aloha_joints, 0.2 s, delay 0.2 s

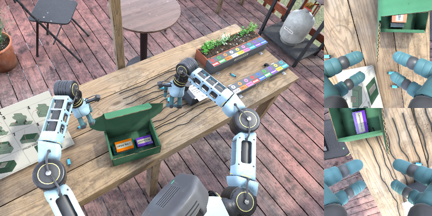R joints 109 35 -99 64 -65 91 -139, 580 -196 225, 1 25 -97, 98 -19 -4, 39, tips 19 -27 112, 19 28 112, -19 28 112, -19 -28 112. L joints 106 22 -98 48 -67 94 -154, 609 165 220, -1 -20 -98, -100 0 1, 39, tips 18 27 112, 19 -27 112, -19 -28 112, -19 27 112. Torso joints 629. Base. Camera -27 134 1171, 51 -25 -82, -35 -93 7
[1.852, 0.387, -1.711, 0.831, -1.170, 1.640, -2.679, 0.35, 0.018, 0.027, 0.112, 0.019, -0.027, 0.112, -0.019, -0.028, 0.112, -0.019, 0.027, 0.112, 1.902, 0.612, -1.732, 1.120, -1.128, 1.585, -2.427, 0.35, 0.019, -0.027, 0.112, 0.019, 0.028, 0.112, -0.019, 0.028, 0.112, -0.019, -0.028, 0.112, 0.629, 0.000, 0.000, 0.000]

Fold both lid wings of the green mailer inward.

[1.853, 0.388, -1.710, 0.836, -1.170, 1.640, -2.676, 0.35, 0.018, 0.028, 0.112, 0.019, -0.028, 0.112, -0.019, -0.028, 0.112, -0.019, 0.027, 0.113, 1.861, 0.430, -1.723, 0.868, -1.160, 1.634, -2.700, 0.35, 0.019, -0.028, 0.112, 0.019, 0.028, 0.112, -0.019, 0.028, 0.112, -0.019, -0.028, 0.112, 0.629, 0.000, 0.000, 0.000]
